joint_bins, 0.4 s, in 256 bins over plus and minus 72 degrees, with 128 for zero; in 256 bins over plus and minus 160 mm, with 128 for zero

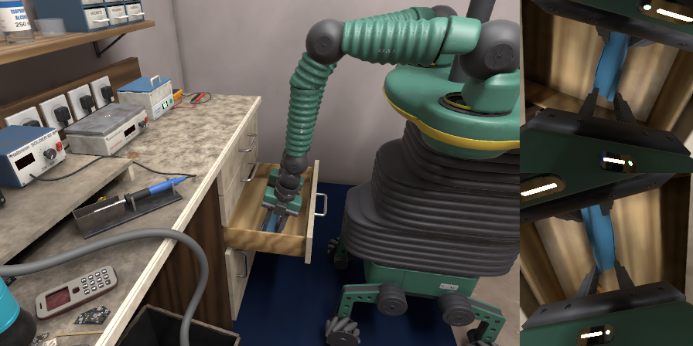R joints -23 88 14 76 -82 19 10, 494 43 39, 25 0 -97, 97 2 25, 35. L joints -8 83 -1 94 7 -10 -87, 491 154 38, 25 1 -97, -97 -2 -25, 35. Torso joints 509. Base. Camera 361 909 713, 18 -84 -52, -98 -20 -2

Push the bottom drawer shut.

126 116 125 142 125 126 136 80 128 117 128 140 127 127 129 80 128 128 128 128
